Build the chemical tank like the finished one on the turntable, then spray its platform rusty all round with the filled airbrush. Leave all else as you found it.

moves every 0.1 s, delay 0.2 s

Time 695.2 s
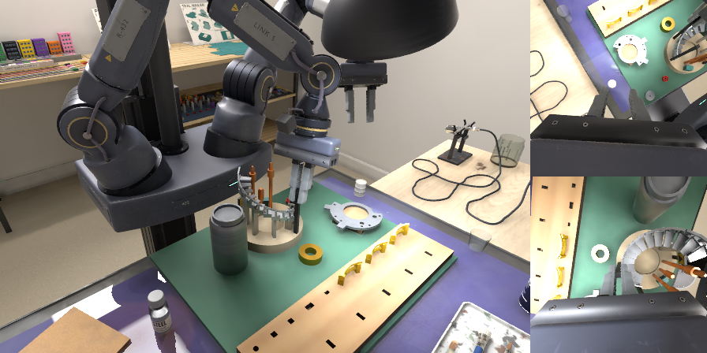C530 R516593386486596477415500553008e461493416 L556574438504591458400500490035e527510536

hold
R499498500
R499491500
R499482500
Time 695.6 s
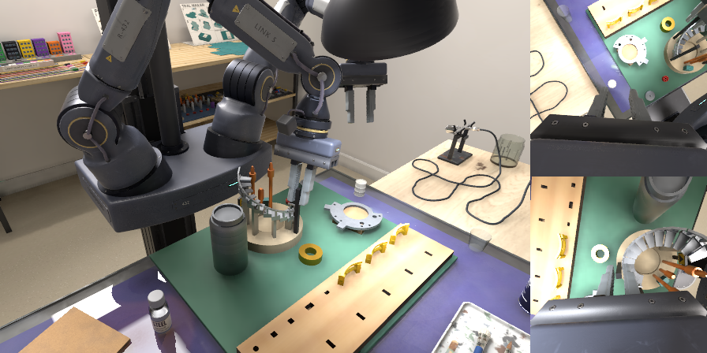C530 R516594386486596477415500553015e461493416 L556574438504591458400500490035e527510536

R498466500
R493456498500497500540
R477469490500486500540
R460489480500474500540
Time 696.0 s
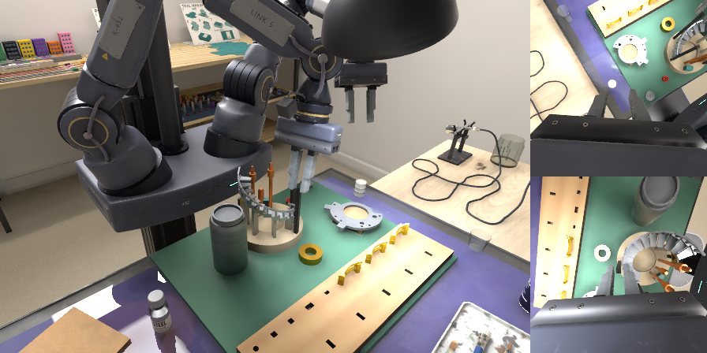C530 R516582385486596477414500552015e456489415 L556574438504591458400500490035e527510536

R447503473500466500540
R445505472500464500540
R448506475500466500535
R453508478500470500500
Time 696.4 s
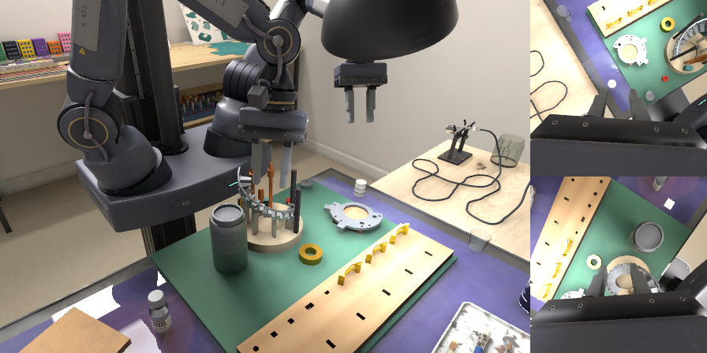C530 R497580376497596474401500512052e435481407 L556574438504591458400500490035e527510536

R469511486500481500500
R485512494500491501500
R496508499
hold
